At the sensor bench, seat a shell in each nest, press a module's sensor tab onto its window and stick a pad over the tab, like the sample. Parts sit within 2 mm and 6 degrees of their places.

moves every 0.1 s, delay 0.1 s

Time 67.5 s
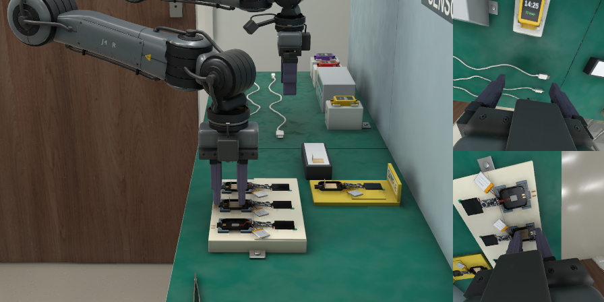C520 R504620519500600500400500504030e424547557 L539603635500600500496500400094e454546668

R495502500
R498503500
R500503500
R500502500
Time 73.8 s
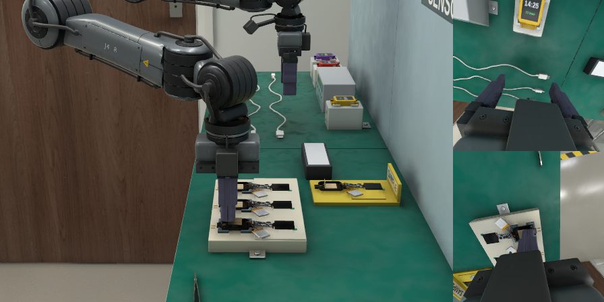C520 R504618500499600500400499503000e432548552 L539603635500600500496500400094e454546668

hold
R500502500500501500500
R500504500
R501504500
R501503500500500499530
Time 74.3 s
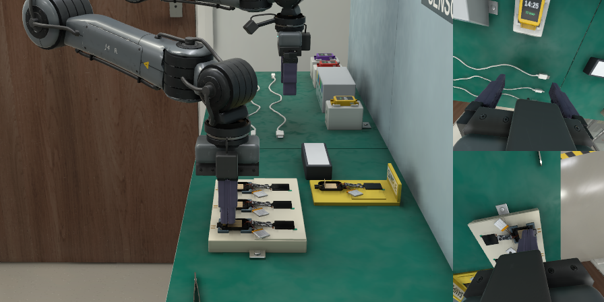C520 R504620500499600500400499504000e432548552 L539603635500600500496500400094e454546668

hold
R499501500500500500500
hold
R500500500
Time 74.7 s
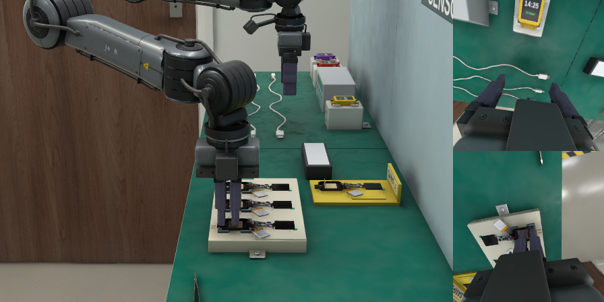C520 R504620500500600500400500504030e432548553 L539603635500600500496500400094e454546668

hold
hold
hold
R497500500
R495501500
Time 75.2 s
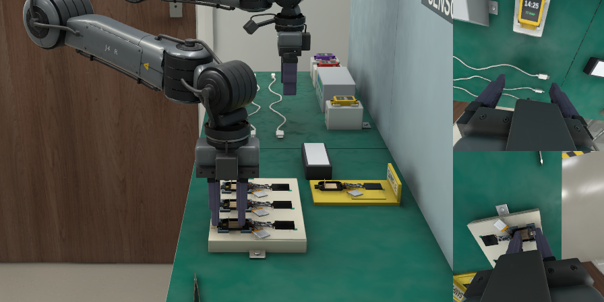C520 R503620500500600500400500504030e432548553 L539603635500600500496500400094e454546668

R495502500
R498503500
R500503500
R500502500
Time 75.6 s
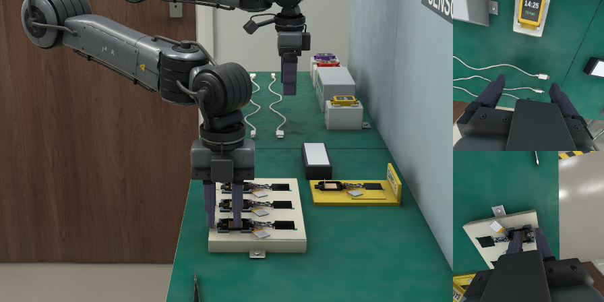C520 R502621500500600500400500504030e432548553 L539603635500600500496500400094e454546668

R500502500
R500503500
hold
hold
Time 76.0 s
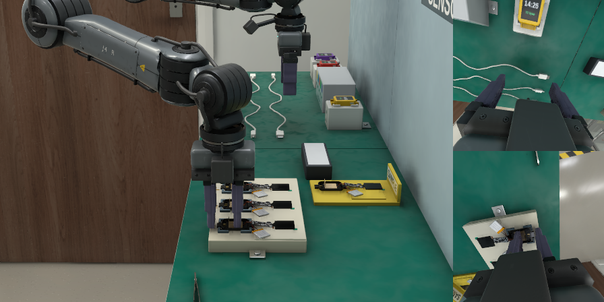C520 R502621500500600500400500504030e432548553 L539604635500600500496500400094e454546668

hold
R499494500
R499485501500500501540
R499476505500500500540
R498470511500500500540
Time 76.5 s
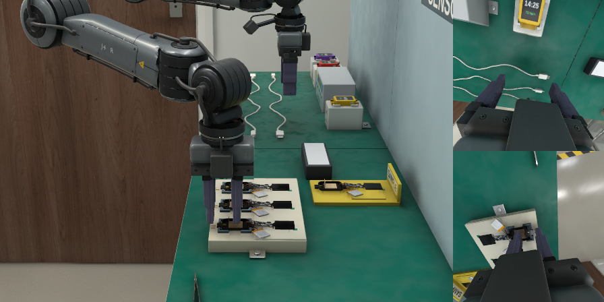C520 R502617500500600500400500504030e430548554 L539604635500600500496500400094e454546668

R495467522500500500540
R493467531500500500540
R492473533500500501533e477496507
R493480530e481496506
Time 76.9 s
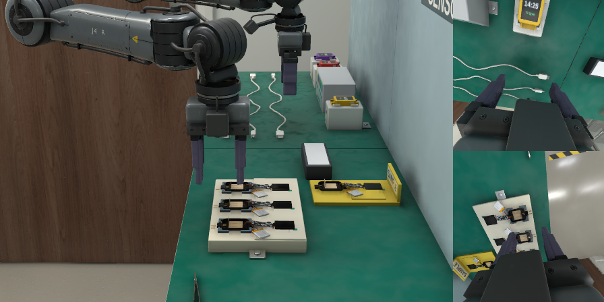C520 R500602511500600500400500504068e420547557 L539603635500600500496500400094e454546668

R495488521e487497503
R497494512501500500500e493499502
hold
hold
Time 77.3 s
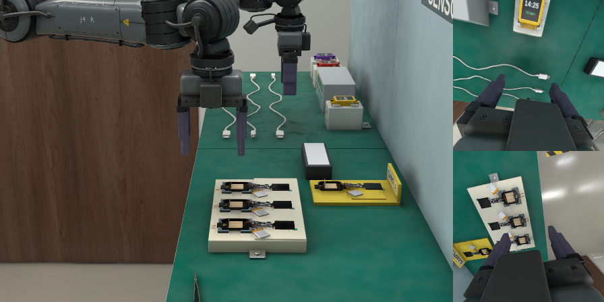C520 R498598519500600500400500504080e416546557 L539604635500600500496500400094e454546668

R500500500
hold
hold
hold
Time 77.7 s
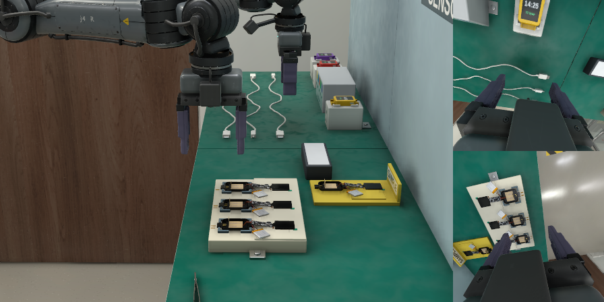C520 R498598519500600500400500504080e416546558 L539603635500600500496500400094e454546668

hold
hold
hold
hold
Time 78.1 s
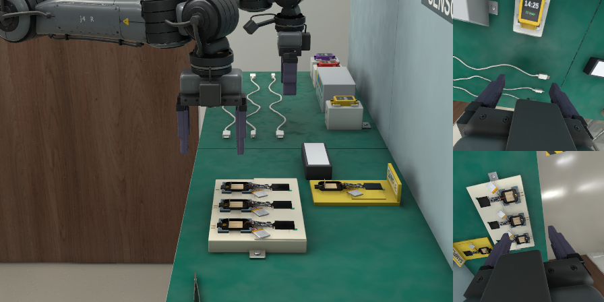C520 R498598519500600500400500504080e416546558 L539603635500600500496500400094e454546668

done
